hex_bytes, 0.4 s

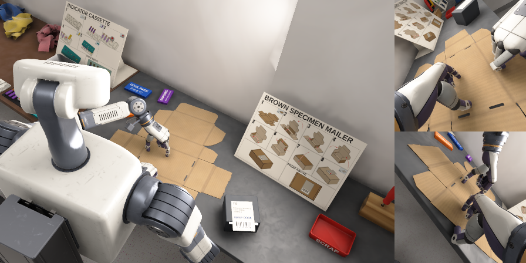R -135 1136 776, 10 99 8, 23 -11 97, 28, tips 16 17 106, 16 77 108, 6 44 74, -10 40 66, -22 39 59. L -93 1117 919, -4 99 -12, -95 0 30, 47, tips 17 -4 125, 15 -87 126, 6 -43 73, -10 -40 65, -21 -40 58. Base. Camera 1134, 5 73 68, 100 -6 0

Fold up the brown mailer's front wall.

7DE82D7335597F4830B6D7FB7FD80C800800800800800800800800800800800800800800800800800800724800800800800800800800800800800800800800800800800800800
